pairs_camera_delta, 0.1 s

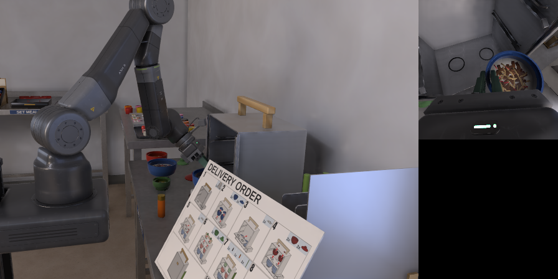R 14 105 1233, 68 73 4, -7 13 -99, 11. Base. Camera 1306, 3 -97 -24

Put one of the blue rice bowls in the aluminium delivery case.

position x=+3 y=+11 z=+11 rotation rx=-0.4 ry=-4.8 rz=-1.3 grip=-11 | base forward=+0 left=+0 turn_left=+0.0
